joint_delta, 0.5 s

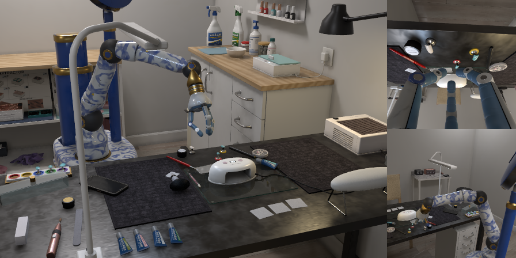R joints -28 19 21 88 -41 58 11, 535 302 836, 57 -7 -82, 51 81 29, 22, tips 0 -19 147, 16 9 147, -16 9 147. Torso joints 229. Base. Camera 1844 -475 1418, -82 45 -35, 48 88 0

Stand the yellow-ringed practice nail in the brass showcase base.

R424611491384455552566501t500500500i500500500m500500500 B500500500
